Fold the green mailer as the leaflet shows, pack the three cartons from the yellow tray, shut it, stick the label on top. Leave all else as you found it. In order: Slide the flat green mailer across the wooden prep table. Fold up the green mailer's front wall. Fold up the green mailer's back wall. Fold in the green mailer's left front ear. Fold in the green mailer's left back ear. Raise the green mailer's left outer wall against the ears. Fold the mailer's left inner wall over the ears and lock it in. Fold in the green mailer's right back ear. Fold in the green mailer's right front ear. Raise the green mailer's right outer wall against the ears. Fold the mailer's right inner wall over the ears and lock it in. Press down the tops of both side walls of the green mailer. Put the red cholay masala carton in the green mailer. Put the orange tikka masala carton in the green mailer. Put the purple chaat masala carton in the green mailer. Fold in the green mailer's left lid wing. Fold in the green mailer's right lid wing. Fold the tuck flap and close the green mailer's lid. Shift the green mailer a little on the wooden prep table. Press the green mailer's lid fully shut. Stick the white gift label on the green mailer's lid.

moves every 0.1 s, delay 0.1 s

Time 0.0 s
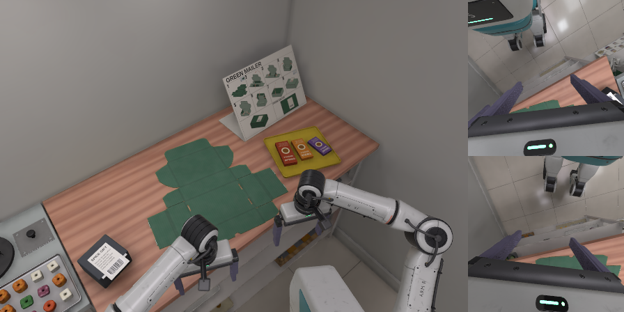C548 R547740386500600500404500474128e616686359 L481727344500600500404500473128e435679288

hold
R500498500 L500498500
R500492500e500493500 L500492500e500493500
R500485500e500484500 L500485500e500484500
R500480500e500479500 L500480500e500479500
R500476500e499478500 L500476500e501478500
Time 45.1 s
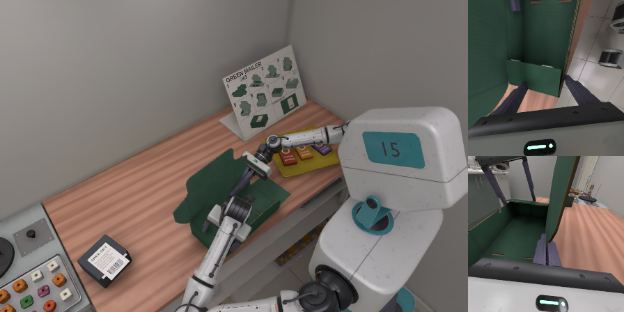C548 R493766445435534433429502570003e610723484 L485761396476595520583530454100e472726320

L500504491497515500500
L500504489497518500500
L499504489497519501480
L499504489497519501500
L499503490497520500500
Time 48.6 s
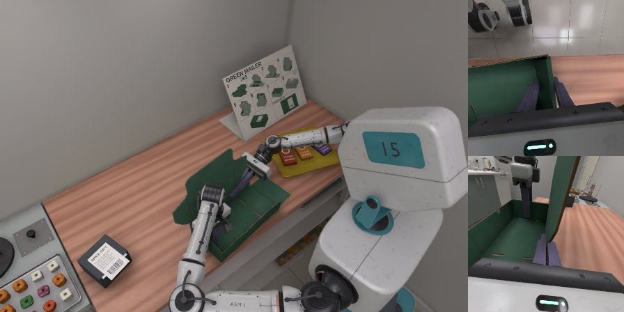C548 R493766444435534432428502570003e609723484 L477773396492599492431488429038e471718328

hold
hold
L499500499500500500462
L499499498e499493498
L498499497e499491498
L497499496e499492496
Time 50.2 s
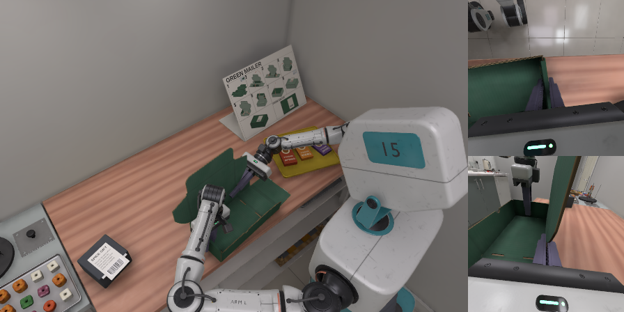C548 R493766444435533432429503570003e609724484 L475772394488599489431484430016e470711328

L499502498500500500500
L500502499504500496500
L501501499505499494500
L501501500504499495500
L501501501501500499500
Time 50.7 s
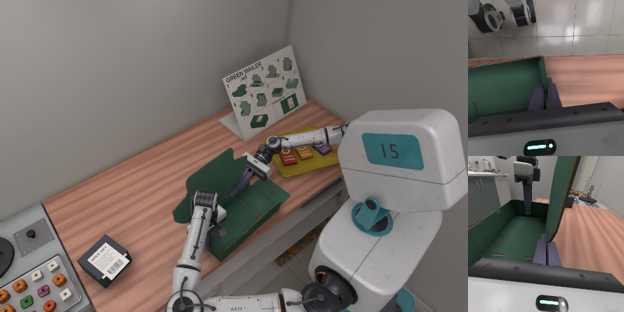C548 R493766444435533432429502570003e609724484 L476772394498600499430498429009e470713321

L500499501500500500500
hold
hold
R500501500501500500540
R500500500501500500540
R500500500501500500540
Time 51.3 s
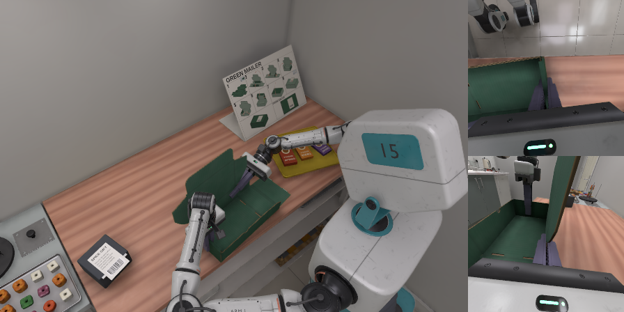C548 R493766444435534432429502570003e609723484 L476773395500600500430500429009e470713320

R500500500501500500540 L500499500500500500500
R500500500500500500536
R500500500500500500500
R501501501
R507501506502500498500 L501500500
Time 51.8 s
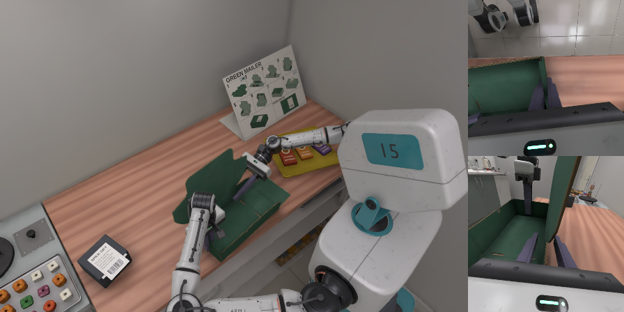C548 R493766444435534432429502570043e609723484 L476773395500600500430500429009e470713320

R516502513505500496500
R527501521508500493500
R535502527510500491500
R536502519510500492500
R532503504508499493500
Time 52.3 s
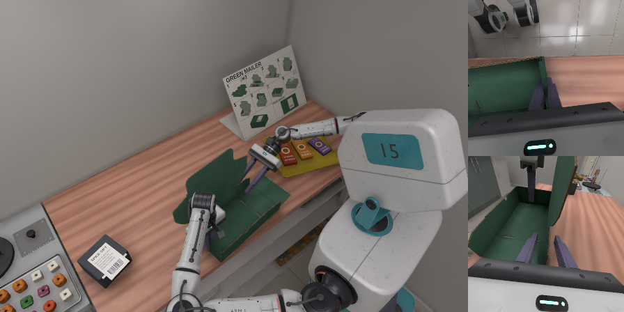C548 R506767454439550439429500571045e618715487 L476773395500600500430500429009e470713320

R523501484e517484502
R513500469e509488501 Le500499500
R501500465e498494500
R490501468
R483500476
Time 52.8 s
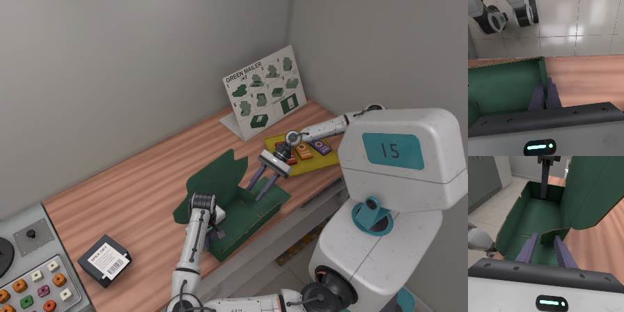C548 R514768443442556441429500570045e625707488 L476773394500600500430500429009e470713320

R482500484
R491500493500500500500
R503500501
R518499510
R532499518
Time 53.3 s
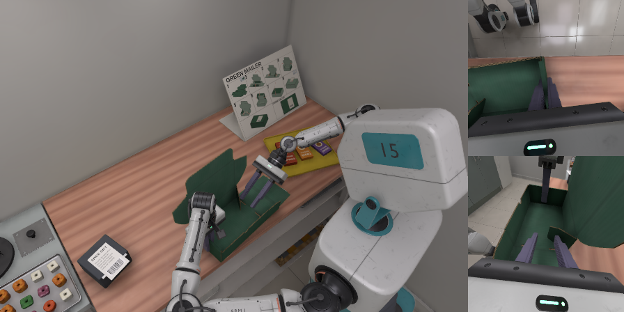C548 R510768438442556441429500570044e619707487 L476773395500600500430500428009e470713320

R544500524
R551500524e551500497 Le500500499
R551500514
R546500499
R533500482
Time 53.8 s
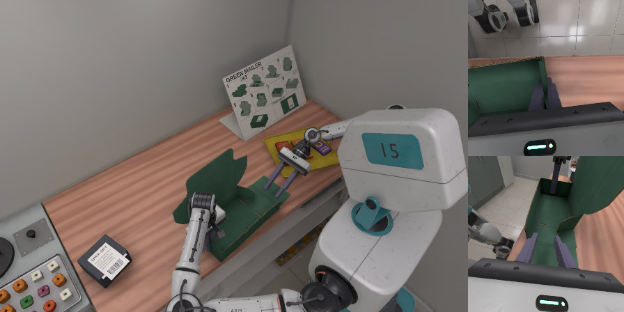C548 R536768448441556441429500571045e644707487 L476773395500600500430500429009e470713320

R516500470
R492501471
R473500479
R465500496e462496508
R464500511e464499506
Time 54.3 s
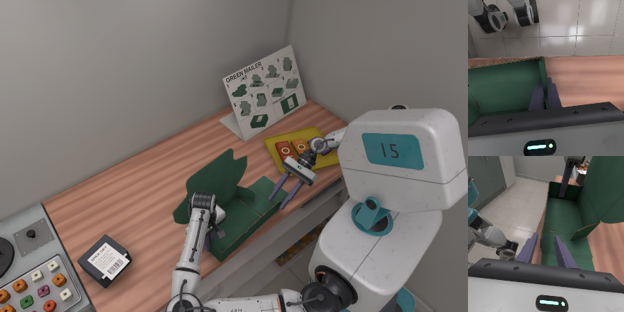C548 R534768435442556441429500570045e646707487 L476773395500600500430500429009e470713320

R463500510e465502504
R463500501e465502502
R469500491e469498500
R477500486
R487500491
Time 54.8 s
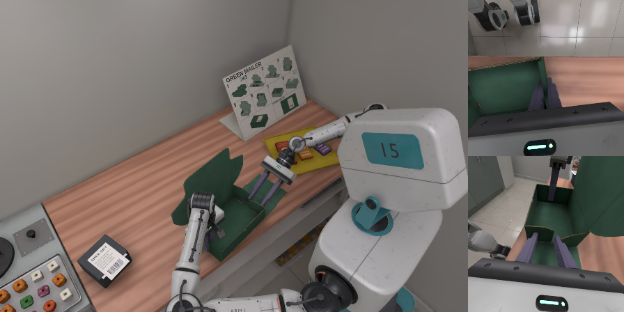C548 R516768435443556440428501569044e627707488 L475773394500600500432499426009e470712320

R495500498
hold
hold
hold
R496501497
R494501495
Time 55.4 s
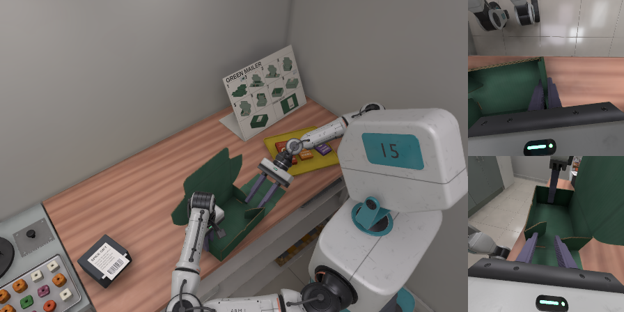C548 R515768433443556440428501570044e623706488 L475773395499600500432499426009e470713320

R498500505500499500500 L502500498500502499500
R503500519500498500497 L501500496500500499500
R505498528501501501500 L499500493500498500500
R505496530501504501500 L498500491500496500500
R505493529500506500500 L498500490500494499500
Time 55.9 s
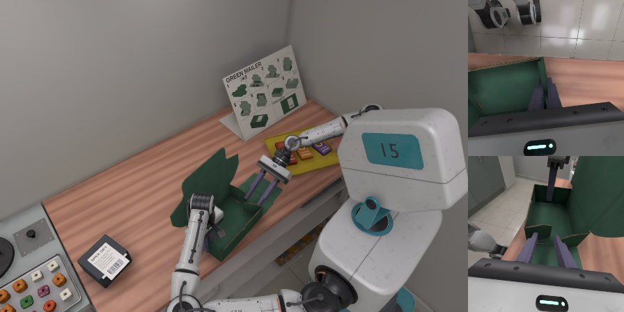C548 R514768439443556440427500569044e624708488 L475773393499600500436499423009e470713319

R506492529500508500500 L497500491500492500500
R504492529500509500500 L496500491500491500500
R501493527499509500503 L496499492500491500500
R494497521495509501500 L496499492500490500500
R488500513491509503500 L497500492500490500500
